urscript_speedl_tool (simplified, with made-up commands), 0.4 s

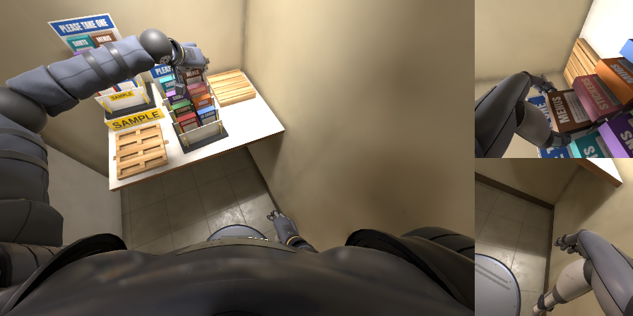R 140 685 59, -11 99 -6, -9 5 99, 96, tips 15 -12 123, 21 106 124, 4 106 125, -13 107 122, -28 104 102. L -173 356 589, -36 71 61, -88 -5 -47, 69, tips 14 -5 124, 24 -89 125, 7 -89 125, -10 -43 56, -22 -42 51. Base. Camera 1435, 0 87 50, 100 0 0

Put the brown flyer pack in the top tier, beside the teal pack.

right: speedl(in_tool([0.000, 0.000, 0.000, 0.00, 0.00, 0.00]), a=5)
right: rq_move(0)
right: set_thumb([0.000, 0.000, 0.000])
right: set_index([0.000, 0.000, 0.000])
right: set_middle([0.000, 0.000, 0.000])
right: set_ring([0.000, 0.000, 0.000])
right: set_little([0.000, 0.000, 0.000])
left: speedl(in_tool([0.020, -0.005, 0.020, -0.02, 0.01, 0.02]), a=5)
left: rq_move(111)
left: set_thumb([0.000, 0.000, 0.000])
left: set_index([0.000, 0.000, 0.000])
left: set_middle([0.000, 0.000, 0.000])
left: set_ring([0.000, 0.000, 0.000])
left: set_little([0.000, 0.000, 0.000])
set_base([0.000, 0.000, 0.000])
